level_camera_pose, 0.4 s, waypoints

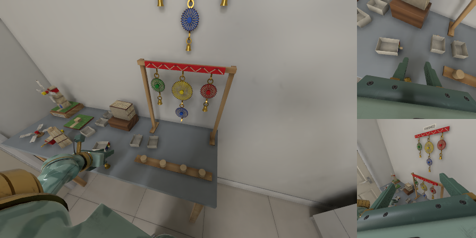R 213 -80 114, -54 8 84, 83 -9 55, 110. L -345 499 320, 6 68 73, 100 1 -9, 40. Base. Head 24 42. Camera 585, 0 67 74, 100 0 0
R553480279446508584583491555110 L414625330506568573600501491040 B500500500 E500500

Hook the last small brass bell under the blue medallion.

R554480279 L410632315499568573600501499040
